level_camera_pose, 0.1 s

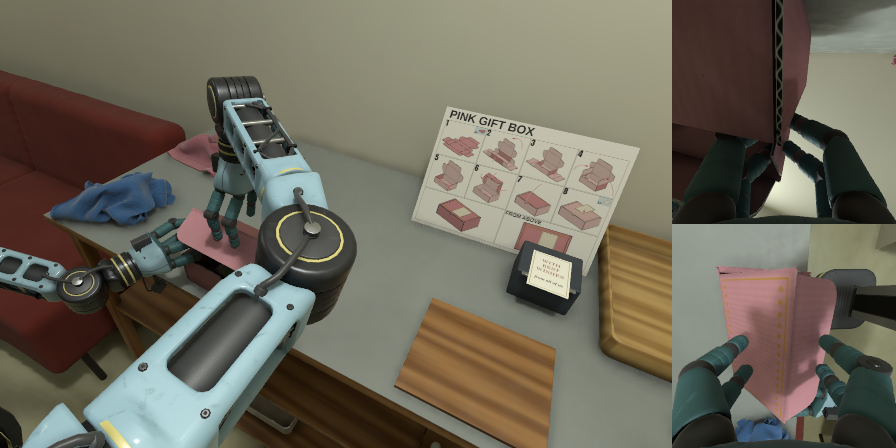R -144 431 521, -4 100 -7, -46 -8 -88, 73, tips 19 -45 131, 19 44 131, -19 44 131, -19 -44 131. L -251 507 585, 72 -6 70, -70 2 72, 0, tips 18 6 130, 19 -8 131, -19 -8 131, -19 5 130. Base. Camera 614, 3 63 78, 100 -5 0
R464608380496600493454492412073t500500500i500500500m500500500r500500500 L437627396572494570430502572000t500500500i500500500m500500500r500500500 B500500500

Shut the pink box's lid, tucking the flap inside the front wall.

R464608380497600493453493412073 L437627396572494569431502572000t500486493i500529479m500530478r500483491
